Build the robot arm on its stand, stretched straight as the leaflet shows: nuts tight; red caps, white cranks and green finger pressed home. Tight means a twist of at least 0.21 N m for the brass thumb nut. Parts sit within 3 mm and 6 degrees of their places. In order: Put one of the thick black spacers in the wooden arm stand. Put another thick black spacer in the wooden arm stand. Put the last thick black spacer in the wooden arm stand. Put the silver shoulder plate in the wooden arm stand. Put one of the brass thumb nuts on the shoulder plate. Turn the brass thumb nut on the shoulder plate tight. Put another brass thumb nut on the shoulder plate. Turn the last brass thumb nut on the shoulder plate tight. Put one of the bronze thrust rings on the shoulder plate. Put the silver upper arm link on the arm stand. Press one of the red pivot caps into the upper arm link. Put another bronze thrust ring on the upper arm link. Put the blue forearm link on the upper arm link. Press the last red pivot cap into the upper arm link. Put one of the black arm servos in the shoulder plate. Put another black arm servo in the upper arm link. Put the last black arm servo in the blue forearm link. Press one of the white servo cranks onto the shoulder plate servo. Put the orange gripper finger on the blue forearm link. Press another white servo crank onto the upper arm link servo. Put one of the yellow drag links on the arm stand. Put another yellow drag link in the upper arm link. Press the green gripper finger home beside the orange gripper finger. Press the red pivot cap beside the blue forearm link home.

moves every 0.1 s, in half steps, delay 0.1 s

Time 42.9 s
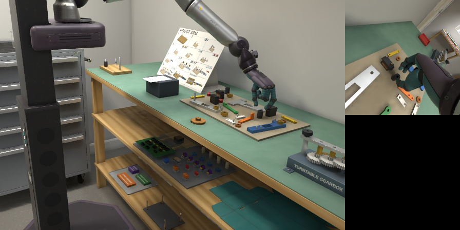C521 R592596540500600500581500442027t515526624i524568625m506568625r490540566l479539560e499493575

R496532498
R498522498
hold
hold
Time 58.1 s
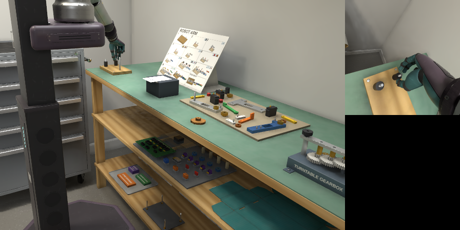C521 R420593739503600501528499596027t515526625i524568625m506568626r490540566l479539560e404492638

R521370471500502502500
R544386448500504502500
R567416424500506502500
R583448406500508500500
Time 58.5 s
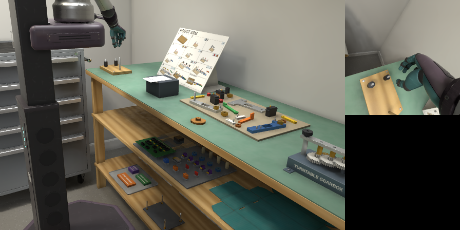C521 R423573736503600501529498596027t515526625i524568625m506568626r490540566l479539560e405474634

R592474396498508500500
R596488392498510500500
R596494390498510500500
R598496390500510500500
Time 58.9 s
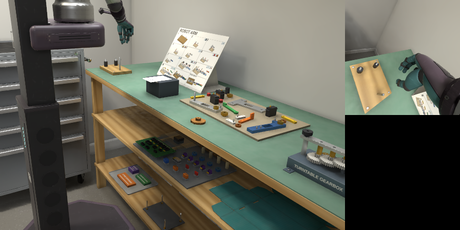C521 R437567721502600501533498594027t515526625i524568625m506568626r490540566l479539560e412458628

R598498390500508500500
R598498390500508500500
R598498390500510502500
R598498392500510502500
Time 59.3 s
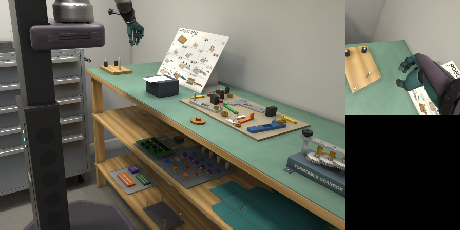C521 R453567703502600501538498593027t515526625i524568625m506568626r490540566l479539560e422449622

R598498392500510502500
R598498390500510500500
R598498390498508500500
R598498390498508500500
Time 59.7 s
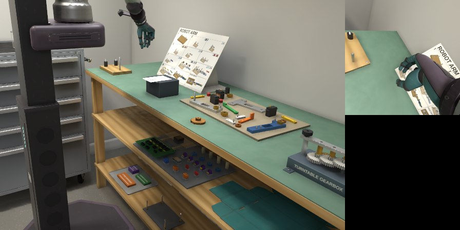C521 R469567686502600501543498590027t515526625i524568625m506568626r490540566l479539560e437443614

R600498392500510500500
R598498392500510502500
R598498392500510502500
R598498390500510502500
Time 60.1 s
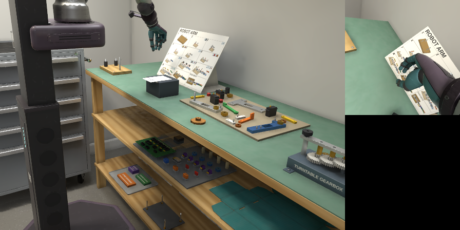C521 R485567669502600500548499588027t515526625i524568625m506568626r490540566l479539560e451440603

R598498390500510500500
R598498390500510500500
R598498392500510500500
R600500390500508500500
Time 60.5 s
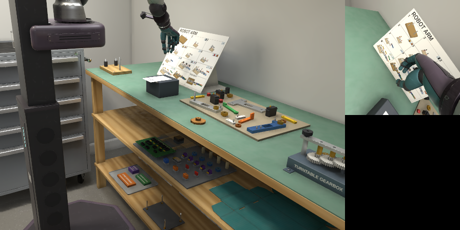C521 R501567651501600500553499585027t515526625i524568625m506568626r490540566l479539560e465439588

R600500392500508500500
R602498391500510502500
R602498393500510502500
R605498397502510500500
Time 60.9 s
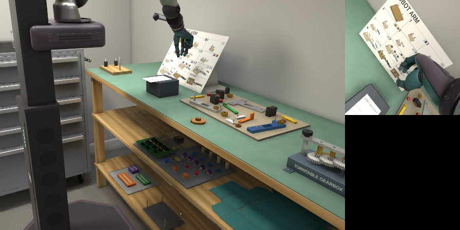C521 R518567634501600500557500582027t515526625i524568625m506568626r490540566l479539560e477442569

R607498401502510500500
R612498406500512500500
R619498415500512500500
R625498429500514500500
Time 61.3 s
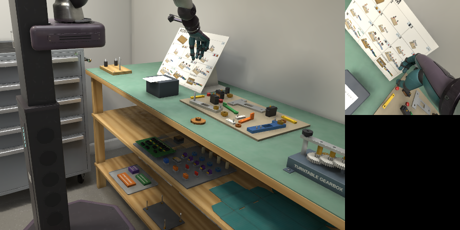C521 R535567618501600500561500579027t515526625i524568625m506568626r490540566l479539560e485448549

R630500456500514500500
R630500493500514500500e543578489
R622516528500514500500
R611540549500512500500
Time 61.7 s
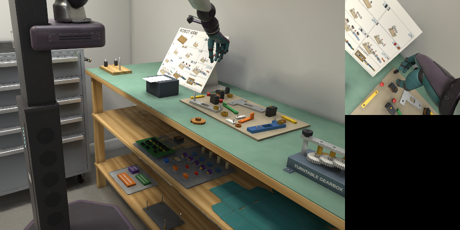C521 R556567610500600500567500574027t515526625i524568625m506568626r490540566l479539560e491459539

R584574548500510500500
R552606534
R524618517500504498500
R507610507
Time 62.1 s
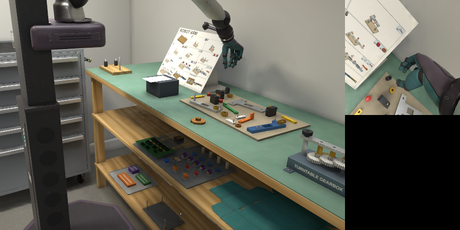C521 R572577617499600500571501570027t515526625i524568625m506568626r490540566l479539560e499476547

R498582504
R496548500
hold
hold
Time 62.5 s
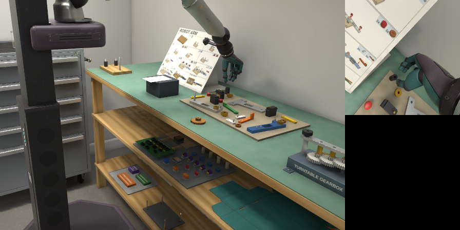C521 R573592618500600500572500569027t515526625i524568625m506568626r490540566l479539560e501487550

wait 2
R498498500
hold
R498498502
hold
R496498502
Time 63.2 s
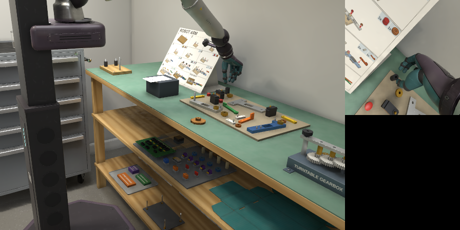C521 R573593618500600500572500569027t515526625i524568625m506568626r490540566l479539560e501487551

hold
hold
hold
R500514498
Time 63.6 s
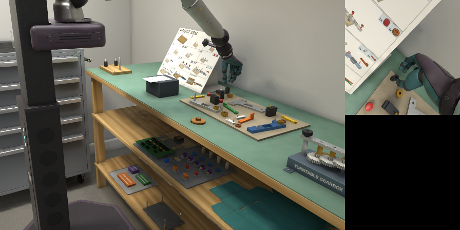C521 R573593618500600500572500569027t515526625i524568625m506568626r490540566l479539560e501487551

R500528496
R500538496
R500538498
R500536498
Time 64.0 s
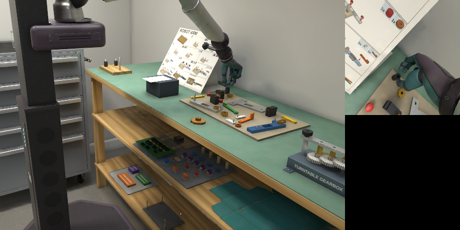C521 R573597618500600500572500569027t515526625i524568625m506568626r490540566l479539560e502490551

R498534500
R498524498
hold
hold
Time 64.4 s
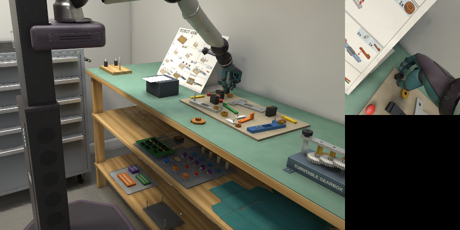C521 R573602618500600500572500569027t515526625i524568625m506568626r490540566l479539560e502495552

hold
R498498500
hold
Rt500506500i500496501m500495500
hold
Rt500506500i500495500m500494500
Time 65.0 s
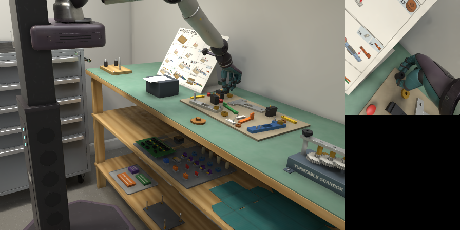C521 R573603618500600500572500569022t515529625i524566626m506565626r490540566l479539560e502495552

Rt500505500i500493500m500494500
Rt500501500i500493500m500499500
Rt500504499i499498499m500498499
Rt501509497i499498498m500497498r500501498l500500499
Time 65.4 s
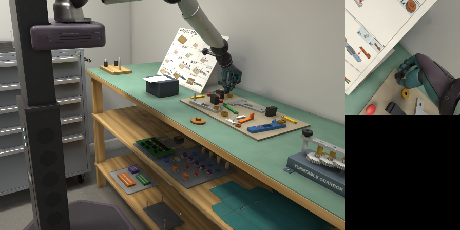C521 R573602618500600500572500569016t515530625i525561627m506561626r490540566l479539560e502495552

Rt502512496i499498498m500496498r500500497l501500497
Rt501510497i499496498r500500497
Rt501508498i499495499r500500497l501501497
Rr500500497l501500498
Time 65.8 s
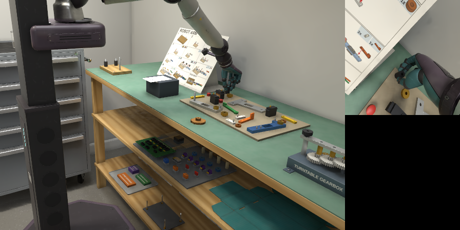C521 R573603618500600500572500569014t515533624i524563625m506561625r490540563l479539557e502495552

Rr500500497l500500498
Rt500508498r500500497l500500498
hold
R498496498r500501498l500501498
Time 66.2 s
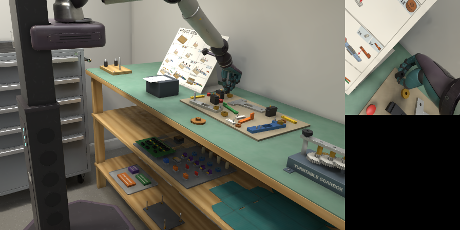C521 R573603618500600500572500569014t515532624i524563626m506561625r491540560l479540554e502495552

R498480498
R498460498
R498426500r499501498l500501499
R498396498
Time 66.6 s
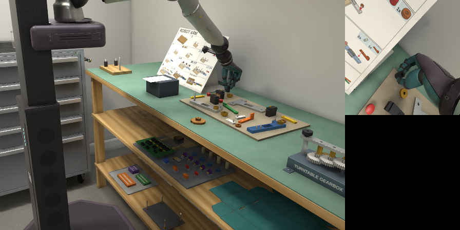C521 R573599618500600500572500569014t515532624i524562626m506561625r491541558l479541553e502493552

R496370496
R489360493500498500500
R467368480502494500500
R442386467502492500500i499495498r500501499l500500499e462404438
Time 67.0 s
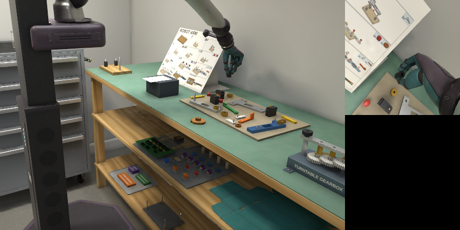C521 R572579617500600500572500570014t515532624i524562626m506561625r490542557l478541552e499479550

R408424469500488502500t501510497i499494498m500495498
R382458486500484502500t501511497
R367484518500484502500t501512496i499494498r500501500
R364496544500484500500
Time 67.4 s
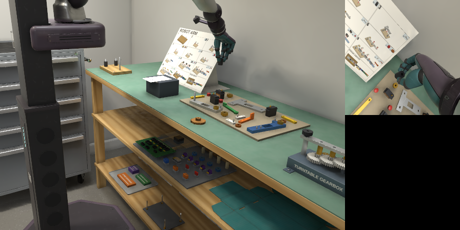C521 R558567613500600501567499574014t515533624i524562625m506561625r490542556l478541551e493463541

R367498566500486500500
R370500576500486500500t501511497
R373498582500486502500
R375498585500488502500
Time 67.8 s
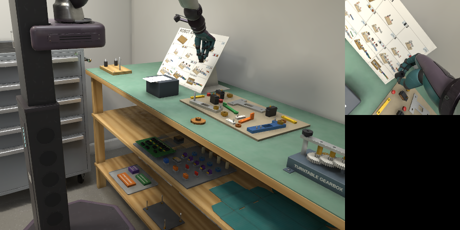C521 R537567624501600501560499580014t515533624i524562625m506561625r490543556l478541551e487452550

R377498587500488502500
R380498589500488500500
R382498591500488500500
R382498591500488500500
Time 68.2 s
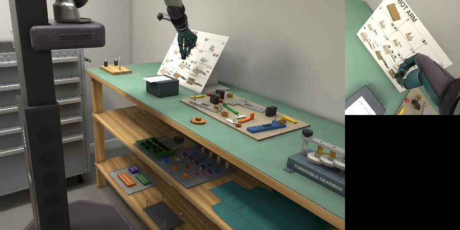C521 R517567638500600501555499584014t515533624i524562625m506561625r490543556l478541551e479444568

R382498592500488500500
R382498591500488500500
R384498592500488500500
R384498590500488500500
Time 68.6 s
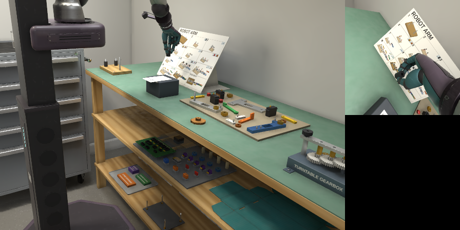C521 R498567654500600501549499587014t515533624i524562625m506561625r490543556l478541551e468440586

R384498590500488498500
R382498591502490498500
R382498591502490498500
R382498591502488500500
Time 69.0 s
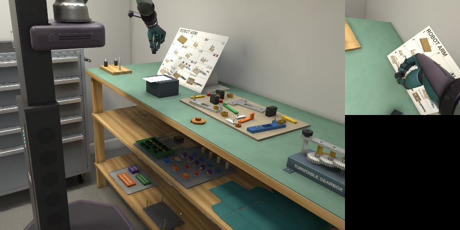C521 R479567669500600501543499590014t515533624i524562625m506561625r490543556l478541551e453439601

R384498590502488500500
R384498590500488500500
R382498591500488500500
R382496591502488500500
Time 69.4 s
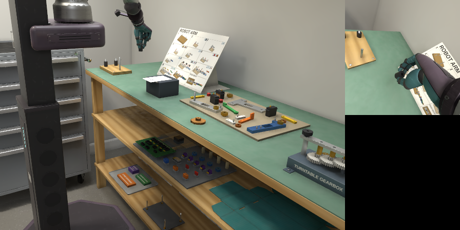C521 R461567684500600501537499593014t515533624i524562625m506561625r490543556l478541551e437441611

R382498589502488500500
R384502588502488500500
R387516586502490500500
R397534579500490500500
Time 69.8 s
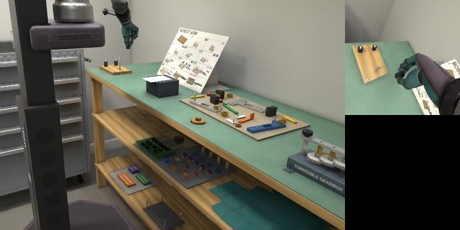C521 R442567700500600502531498595014t515533624i524562625m506561625r490543556l478541551e422445619

R426556555
R459566529
R485552508502498500500
hold
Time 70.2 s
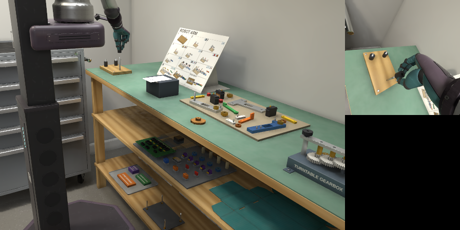C521 R430576709500600501528499596014t515533624i524562625m506561625r490543556l478541551e412455626

R500510498
hold
hold
hold
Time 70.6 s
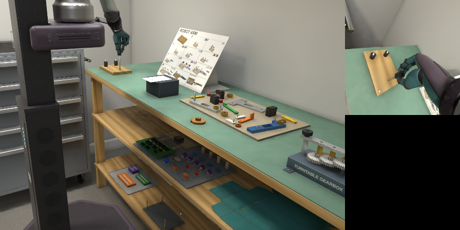C521 R430579709500600502527498596014t515533624i524562625m506561625r490543556l478541551e412458628

hold
R500496496
R501496494
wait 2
R500498496
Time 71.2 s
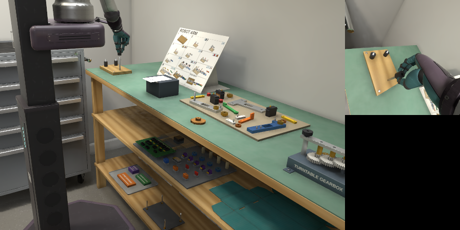C521 R431579708500600502527498596014t515533624i524562625m506561625r490543556l478541551e412457628

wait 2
R498506496498500496500
R498512496497500494500
R498514496
R498510498500500496500
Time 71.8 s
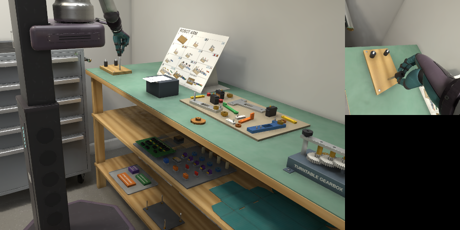C521 R430580708502600501527498596014t515533624i524562625m506561625r490543556l478541551e411458628

R500508498
R500508498
R500508496
R500508496
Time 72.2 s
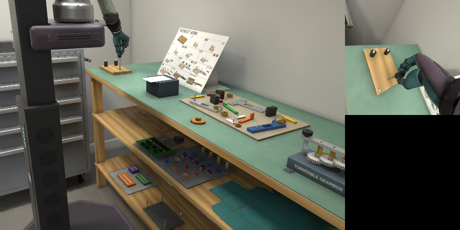C521 R430582708503600501527498596014t515533624i524562625m506561625r490543556l478541551e409460629

hold
hold
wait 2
R500504498
R500512500500502500500
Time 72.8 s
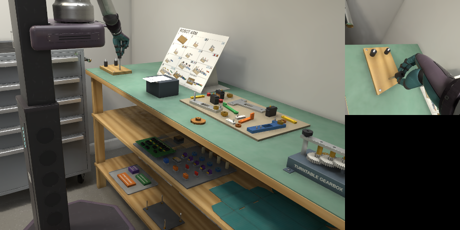C521 R430583708503600501527498596014t515533624i524562625m506561625r490543556l478541551e409461629

R500522500
R500528498
R500534496
R500534496
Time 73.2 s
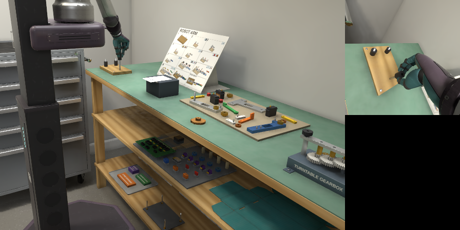C521 R431586708503600501528498596014t515533624i524562625m506561625r490543556l478541551e408463630

R500534498
R500534498
R500534498
R500536496
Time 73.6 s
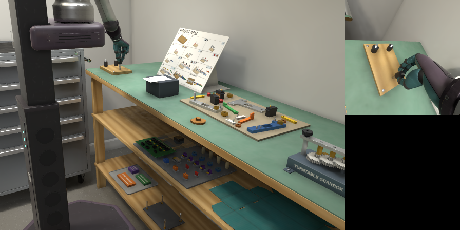C521 R431592709503600501528498596014t515533624i524562625m506561625r490543556l478541551e408468632

R500534496
R500532496
R500526498
R500520498
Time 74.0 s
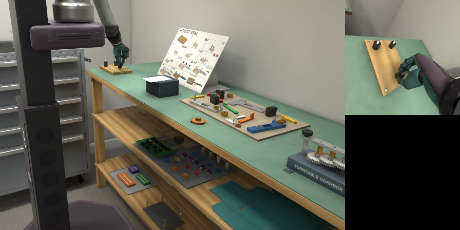C521 R431598708503600501528498596014t515533624i524562625m506561625r490543556l478541551e408473634

hold
hold
hold
hold
hold
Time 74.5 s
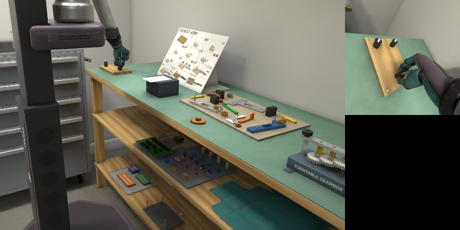C521 R431600709503600501528498596014t515533624i524562625m506561625r490543556l478541551e408475635

Rt500506498i500497499m500497499
Rt500499500i500499500m500499500
Rt500498500i500502500m500502500
R500500496t500496500i500504500m500505500
Rt500490500i500511500m500512500r500499502l500499501
Rt500485500i500515500m500516500r500498504l501497503
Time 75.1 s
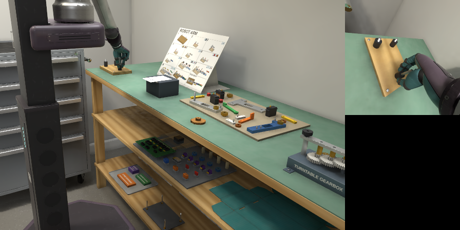C521 R431600708503600501528498596018t515530624i524564625m506563625r490543556l478541551e408475635

R500498498i499511500m500512500r500499503l501498505
Rt500494500m500505500r500499506
Rm500501500
Rr500499505l500500502
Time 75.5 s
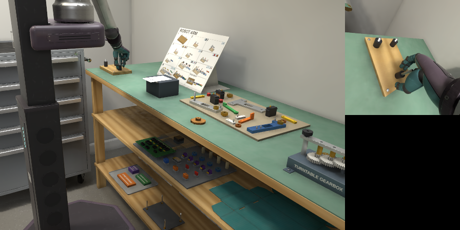C521 R431601708503600501528498596047t515516624i524578625m507578625r490541561l479539555e408475635

Rr500500502
Rr500500502l500500502
R500490498
R500474498l501500502
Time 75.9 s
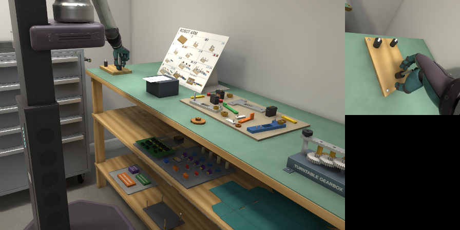C521 R431601708503600501528498596047t515516624i523578625m507578625r490541565l478539558e408475635

R500444496500500502500
R500410496
R504382496
R509366491
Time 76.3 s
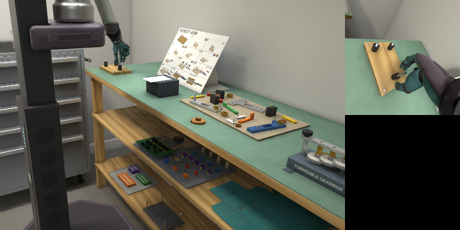C521 R431591708502600501528498596047t515516624i523578625m507578625r490541566l479539559e409469633

R525370475500502500500
R551386452500506500500
R576416431500508502500
R595448414498510502500
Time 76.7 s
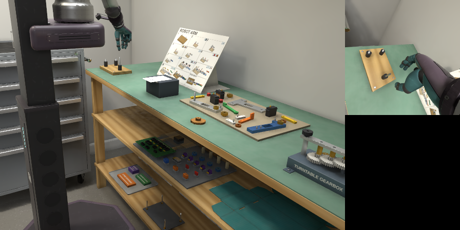C521 R436571704502600501530498595047t515516624i523578625m507578625r490541566l479539559e412453625

R606474407498510502500
R609490402500512500500
R611496402500512500500
R611498400500512500500
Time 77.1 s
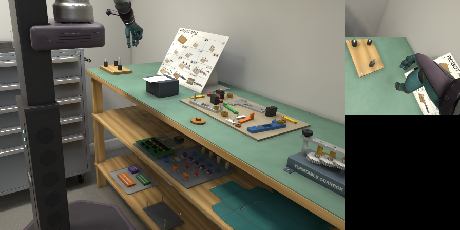C521 R453567690501600501536499593047t515516624i523578625m507578625r490541566l479539559e425443617

R611498400500512502500
R611498400500512502500
R611498400500512502500
R611498400498512500500
